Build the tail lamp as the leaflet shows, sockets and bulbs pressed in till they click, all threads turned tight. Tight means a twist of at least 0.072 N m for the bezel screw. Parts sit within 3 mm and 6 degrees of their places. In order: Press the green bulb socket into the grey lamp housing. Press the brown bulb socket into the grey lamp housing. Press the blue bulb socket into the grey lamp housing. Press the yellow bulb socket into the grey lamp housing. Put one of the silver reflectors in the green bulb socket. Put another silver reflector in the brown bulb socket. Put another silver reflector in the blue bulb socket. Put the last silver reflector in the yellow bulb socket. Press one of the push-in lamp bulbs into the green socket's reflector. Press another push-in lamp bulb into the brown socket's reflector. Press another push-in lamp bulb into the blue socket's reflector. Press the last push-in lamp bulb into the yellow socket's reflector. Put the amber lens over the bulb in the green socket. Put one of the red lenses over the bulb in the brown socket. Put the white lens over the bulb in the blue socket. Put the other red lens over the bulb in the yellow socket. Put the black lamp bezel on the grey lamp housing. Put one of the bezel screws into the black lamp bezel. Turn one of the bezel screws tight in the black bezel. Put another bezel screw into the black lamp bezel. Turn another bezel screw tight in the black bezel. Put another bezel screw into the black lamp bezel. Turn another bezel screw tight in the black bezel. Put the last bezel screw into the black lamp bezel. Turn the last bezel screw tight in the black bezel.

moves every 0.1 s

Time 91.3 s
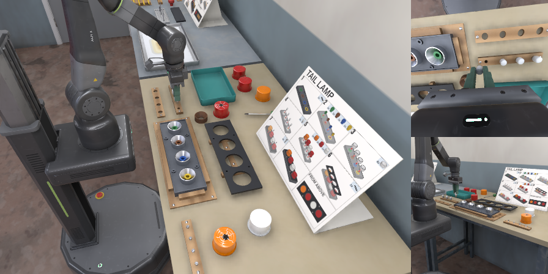C543 R473670482501600500476500597016e415542463

R498491454
R498498452
R498502455
R498504460
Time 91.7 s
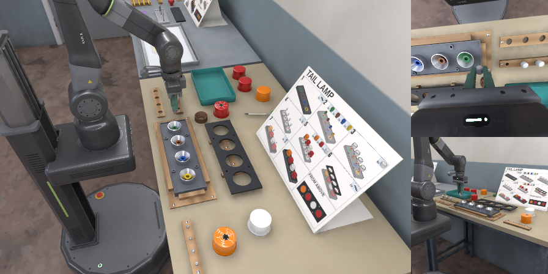C543 R473668463500600500476500597016e410541458

R498508472
R499510484
R500507493
R500503498500500500500
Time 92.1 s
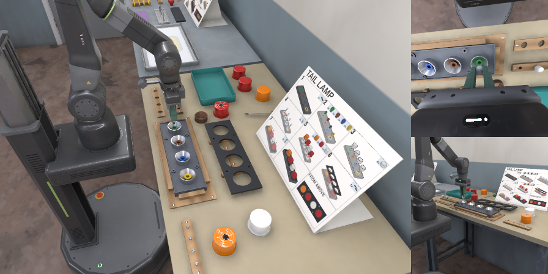C543 R472671454500600500476500597015e413541457

hold
hold
R500502500
R500503500
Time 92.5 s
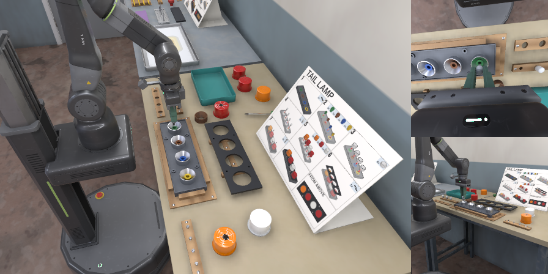C543 R472671454500600500476500597015e414541458

hold
hold
hold
R500508501
R500515501
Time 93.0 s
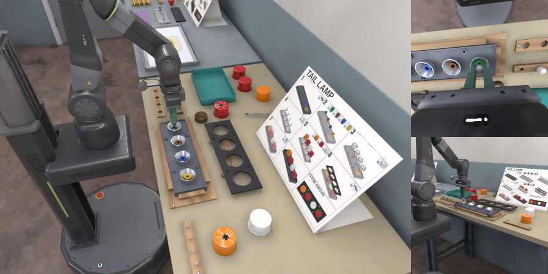C543 R472674454500600500476500597015e416541458

R500516500
R500512500
R499507500
hold
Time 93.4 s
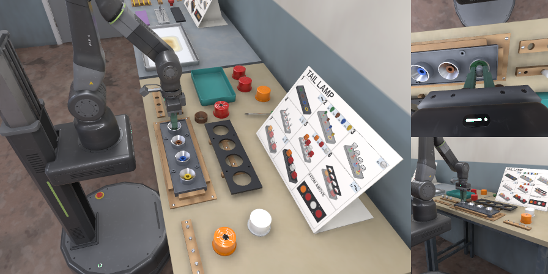C543 R472678454500600500476500597015e422542459

hold
R499503500
R499506500
R499508500
R499510500
R499511500
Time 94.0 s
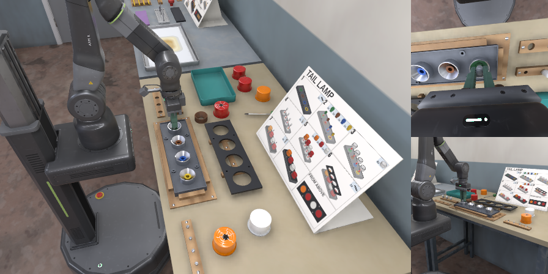C543 R472678454501600500475500597015e422542459

hold
hold
R499512500
R499513500
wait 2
R499507500
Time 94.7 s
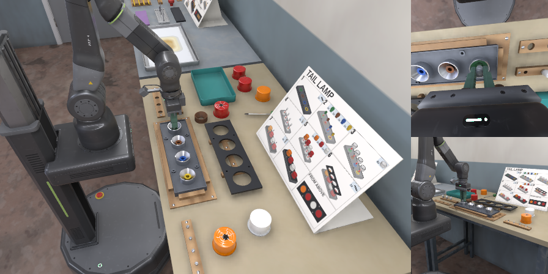C543 R472678454501600500475500597015e422542459

R499502500500500501510
R499501500500500501509
hold
hold
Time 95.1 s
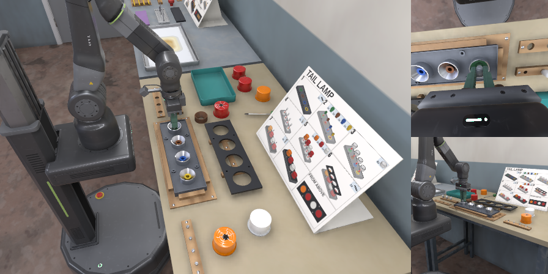C543 R472678454500600500476500597024e421542459

hold
hold
hold
hold
R500487502
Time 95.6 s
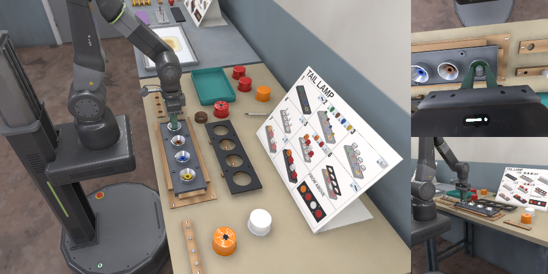C543 R472678454500600500475500597024e422542459

R500475507
R499477524
R499485543500500500508
R498493553
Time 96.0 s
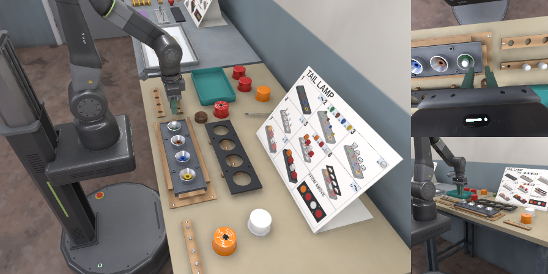C543 R472669467500600500476500597024e412541459

R498498554
R498500554
R498501554
R498504551
